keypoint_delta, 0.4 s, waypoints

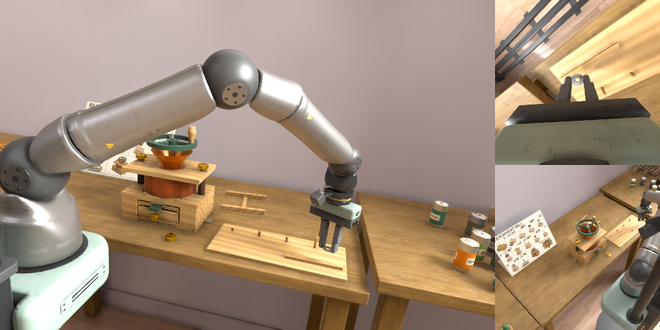R 248 430 782, 0 100 -1, -75 1 66, 23. Base. Camera 499, 3 30 95, 99 -10 0

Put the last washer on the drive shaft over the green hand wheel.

R408396548483501514517500484
